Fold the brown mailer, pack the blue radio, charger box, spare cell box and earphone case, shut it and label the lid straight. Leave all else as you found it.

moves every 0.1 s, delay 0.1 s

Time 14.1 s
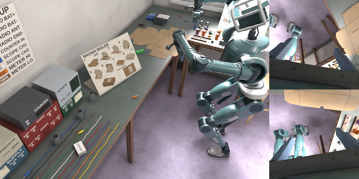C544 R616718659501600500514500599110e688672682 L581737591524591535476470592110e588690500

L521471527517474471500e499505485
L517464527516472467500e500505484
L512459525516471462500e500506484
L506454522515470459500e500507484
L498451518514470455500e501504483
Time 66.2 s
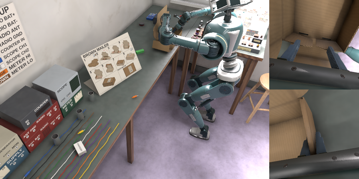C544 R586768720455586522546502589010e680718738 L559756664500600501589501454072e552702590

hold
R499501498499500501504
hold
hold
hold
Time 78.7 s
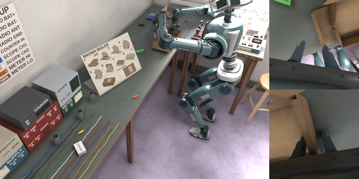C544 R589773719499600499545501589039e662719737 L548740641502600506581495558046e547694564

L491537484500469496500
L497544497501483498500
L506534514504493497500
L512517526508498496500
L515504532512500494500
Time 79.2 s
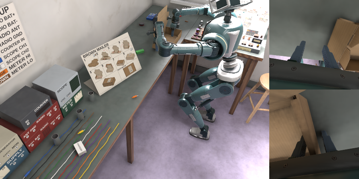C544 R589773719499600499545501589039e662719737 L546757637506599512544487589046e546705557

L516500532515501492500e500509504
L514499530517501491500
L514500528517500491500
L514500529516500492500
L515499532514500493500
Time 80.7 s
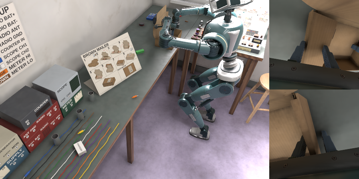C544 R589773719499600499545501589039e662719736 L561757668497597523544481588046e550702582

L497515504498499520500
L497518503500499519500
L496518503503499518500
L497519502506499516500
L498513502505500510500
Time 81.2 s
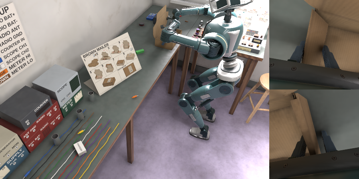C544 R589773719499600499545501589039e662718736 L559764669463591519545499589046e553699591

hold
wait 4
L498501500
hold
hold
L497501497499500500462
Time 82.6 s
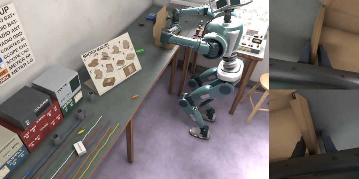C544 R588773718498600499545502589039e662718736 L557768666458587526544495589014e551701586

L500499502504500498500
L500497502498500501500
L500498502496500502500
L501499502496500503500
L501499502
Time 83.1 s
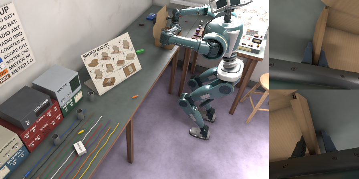C544 R588773718498600499545502589039e662718736 L556768666455587522544500590010e552700588

L501500502500501500500
L501500502
hold
hold
L501499502501500500496
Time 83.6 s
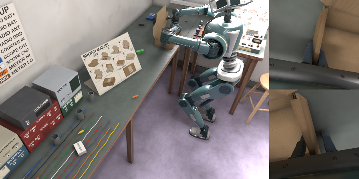C544 R588773718498600499545502589039e662718736 L556768666455586522545501589009e552700588

L501501502501500500508
L501506502501500499500
L500511501
L500512500
L500515500
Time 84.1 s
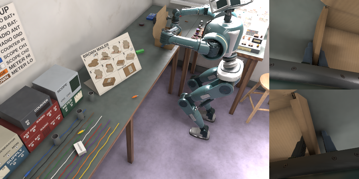C544 R588773718498600499545502589039e662718736 L556769666455586523545500589010e552701588

L501516500
L501518501
L500520501
L500521501
hold
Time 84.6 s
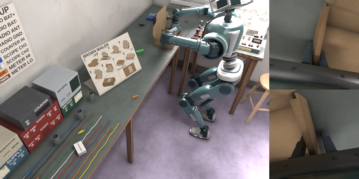C544 R588773718498600500546501589039e662719736 L556770666456587522544500590010e552702588

hold
L500518501501501501530
hold
hold
hold
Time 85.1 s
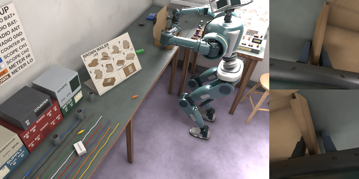C544 R588773718498600499546502589039e662719736 L557771666458588523545499589028e551703588

hold
hold
hold
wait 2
L498510499e502499504
L497502499
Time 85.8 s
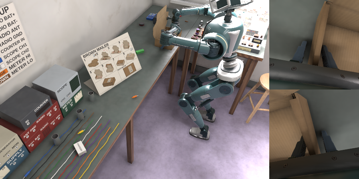C544 R588773718498600499546502589039e662719736 L557771666458588523545498589040e551703587

R501508501501500498500 L498498498497499498500
L500497498493499489500
L502496499490500482500
L504496499489501480500
L505495499490501479500
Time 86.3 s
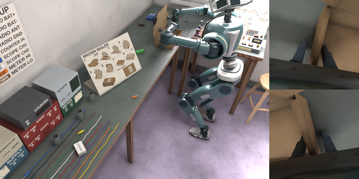C544 R588773718499600499546501589039e662718736 L557769665475596512545500590040e551702587

L505495499490500479500
L503496499492500485500
L501499500496500493500
hold
hold
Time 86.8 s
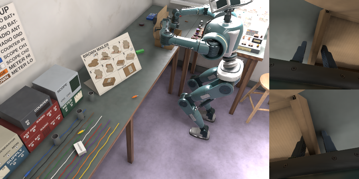C544 R588773718499600499546501589039e662718736 L559767664500600500545500589040e553704590

R500495500500500500500 L499491500
R500481500 L499479501
R499466500 L499464501e501478500
R500462499 L501457497500499500500
R500461499 L507464484500495500500
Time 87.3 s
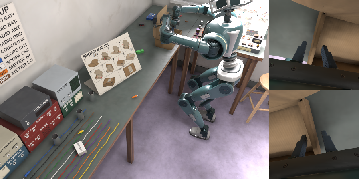C544 R588763718499600499546501589039e662716737 L559756664500600500545500590040e553700590

R501461500500500500500 L513477470500489500500
R504456504e501480502 L516483463500481500500
R509454511500503500500 L517485462500476500500
R519462523501512498500e514479504 L518484462499478500500
R528475534502521497500e524482504 L517486464499484499500e499494483
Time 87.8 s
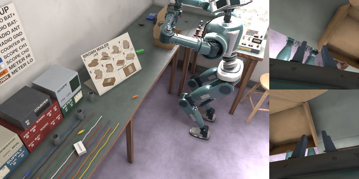C544 R591741722498600499549501587039e662707738 L566744648499600501517499598040e549691577

R534487541503529496500e529489504 L510491477499491499500e499492482
R535495543504534496500e528497503
R534500542505537496500e524499501
R533501541506538496500e523497500 L501502500500500500500
R531501539507538497500e519499500
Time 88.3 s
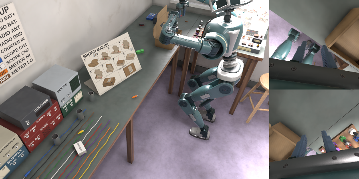C544 R608736743507600505588492546039e675702739 L570741641500600500506500600040e549688569

R530500537508538497500
R530501537509537498500
R530500537510537498500
R530500538510537499500
R531500539511537500500
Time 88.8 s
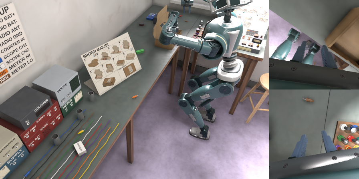C544 R624736763517598513597486478039e684702739 L570741641500600500506500600040e549688569

R533500541511536500500
R535500542511534500500
R535500543511530501500
R535501544510525501500
R535501544506515501500
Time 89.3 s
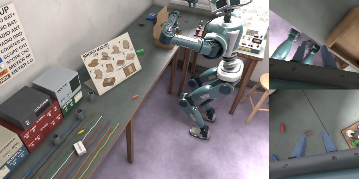C544 R642736785526595518566497425039e690703738 L570741641500600500506500600040e549688569

R532501540503506500500e502497499
R520500525e500494500
R507499510e501498500
L499500500
hold
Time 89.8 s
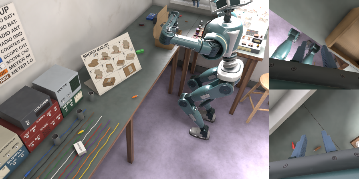C544 R653736798527594520558500419039e691702738 L570741641500600500506500600040e549688569

hold
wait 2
L501499500
R499499499
hold
hold
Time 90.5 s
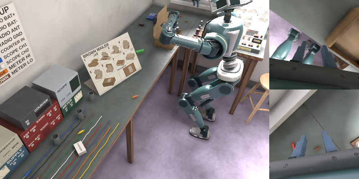C544 R652736798527594520559500419039e691702738 L570740641500600500506500600040e549688569

hold
B500500501
B503499508
B509498520
B515496535
L499501500 B521494549
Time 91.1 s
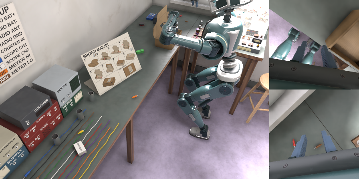C544 R646735799527594521561500420039e686702740 L568740639500600500504500600040e548688567

B526493561
B530492569
B532492573
B533492575
B532493574
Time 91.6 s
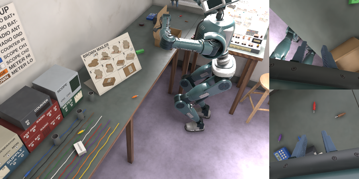C544 R593736800522594526577500436039e645702751 L552740627500600500482500598040e549688552

B530493570
B527493562
B522494551
B516496538
B510497524
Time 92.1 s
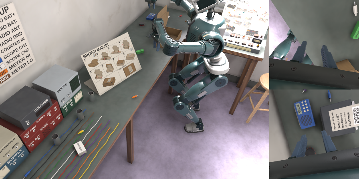C544 R536736787515594530590500456039e598702752 L537741609500600500459500591040e552688536

hold
hold
hold
hold
hold
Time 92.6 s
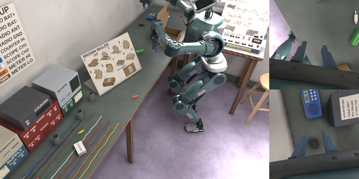C544 R527735784514594531591500460039e591702751 L536740606500600500455500589040e553688533

hold
R502502503500500500540 L499501503500500500514
R509510518500500500540 L490504517500500501500
R517519536500500500540 L481508532499500502500
R522525546500501500540 L476509540498500503500
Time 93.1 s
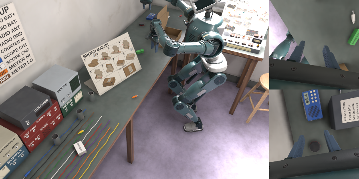C544 R529738788514594531592500460055e592702752 L533742610499600500455499589053e552688536

R522526546500501500532 L475509541498500505500
R521527543 L474509541497500506500
R519528538 L474510541497500507500
R512519524 L475510541497500507500e498502550
R504507509 L475511541498501506500e502503548
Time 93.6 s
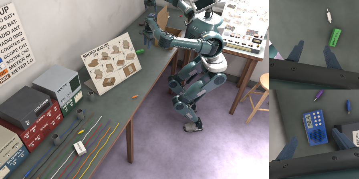C544 R540752811514594531591500459092e595705753 L520747632490599494455501589054e547690561

L475513539499501505500
L478516536499500503500
L486511523
hold
R500499499
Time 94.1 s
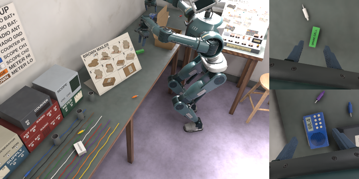C544 R540753812514594531591500459092e595705753 L510753648485599491455501589054e549694584

L500500500501500501500
hold
L500500500
hold
hold
R500512500 L499513499
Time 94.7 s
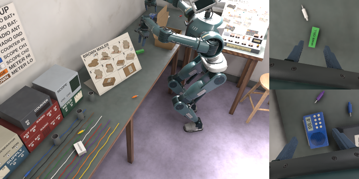C544 R540753811514594531591500459092e595705753 L510753648484598492455500589054e548694584

R500524499 L499525499
R500531499 L499529499
R500529499 L500524500
R500524500 L500520500
R500519500 L500518500e500506502
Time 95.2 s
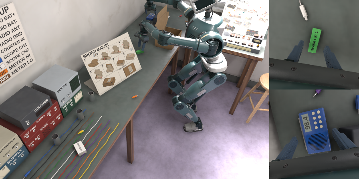C544 R540765811514594531591500459092e595708753 L509764647485598492455500589054e548700584

R499517499 L500516500
R500515500 L500515500
R500509500 L500510500
R500503500 L500503500
hold
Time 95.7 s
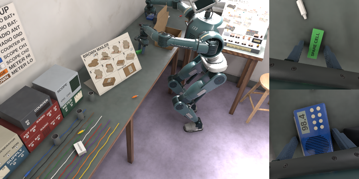C544 R540772811514594531591500459092e594709752 L509771647485598492455500589054e548704584

hold
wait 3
R501499501
hold
hold
hold
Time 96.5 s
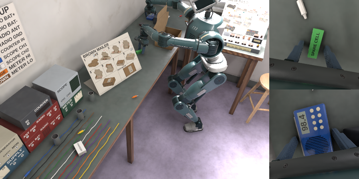C544 R541772811514594531591500459092e595709752 L509771647484598492455500589054e548704584

R500500500500500500460 L500500500500500500460
R500500500500500500460 L500500500500500500460
R500500500500500500460 L500500500500500500460
R500500500500500500460 L500500500500500500460
R500501500500500500490 L500500500500500500467
R500501500500500500490
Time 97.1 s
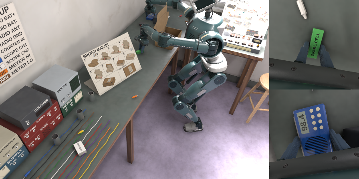C544 R541772811514594531591500459076e595709752 L509771647484598492455500589024e548704584

R500501500500500500490
hold
R500500500 L500499501
R500495500 L500494501
R500487500 L500487500
R500474500 L500476499
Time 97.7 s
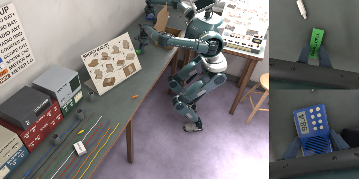C544 R541771811514594531591500459075e595709752 L509769648485598492455500589023e548703584

R499465497 L500465499
R492464484500496500500 L502456499
R484467470500490500500 L504452497e502472496
R479469462500482500500 L511453492
R478469462500476500500 L520459486499501500500
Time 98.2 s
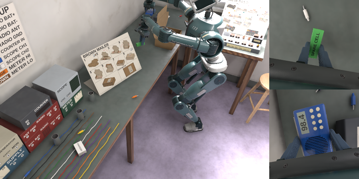C544 R536754803511594532595500468075e598706753 L510749647484598492455500589023e548693583

R478470461500472500500 L530474478499502500500
R477470461500473500500 L536488470500502499500
R478470461500479500500 L534497462500502499500e499491454
R479471463500486500500 L527499456e502492452
R487482477501493500500e491495498 L520501452500501499500e502495472
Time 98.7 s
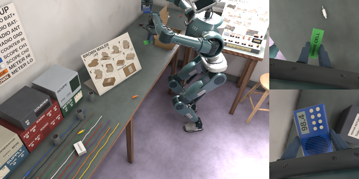C544 R524738782496594534599500511075e600704754 L526739632484598493458500591023e548684565

R495493492 L514501450500501499500
R500499500 L510501448
L508501450500501500500
L504501468
hold
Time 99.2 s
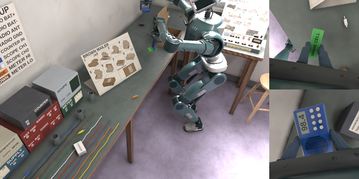C544 R522735778495594534599500515075e597703753 L533739607483598494460499592023e552684539

hold
hold
hold
hold
B498501496
B494502486
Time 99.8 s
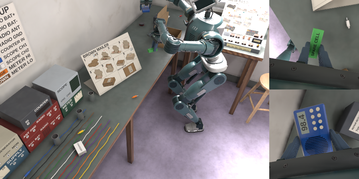C544 R522735779495594534599500514075e597703753 L533739606484598493460500592023e553684536

R501499500500499500500 L501500500 B488504472
B483507458
B477510445
B473512435
B471513428
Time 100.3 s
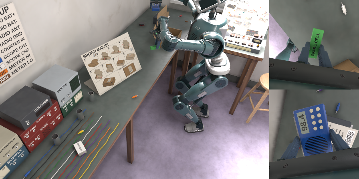C544 R553736789500594534600500501075e620703754 L540739617483598495473500596023e551684543

B470513425
B469513425
B470513427
B473512433
B477510442
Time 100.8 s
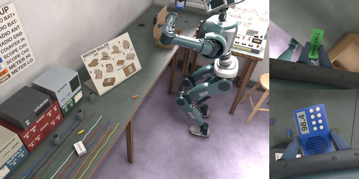C544 R617735797508594533597500475075e671703745 L558739635482598500500500600023e549684561

B481508454
B487505467
B493503482
hold
hold
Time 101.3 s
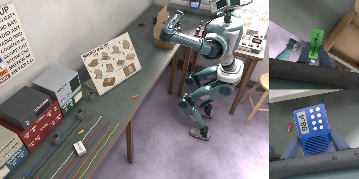C544 R647735795513594532593500462075e699703734 L568739642482598502513500599023e549684571

hold
hold
hold
hold
L505504517500505500500
L510509535500511500500
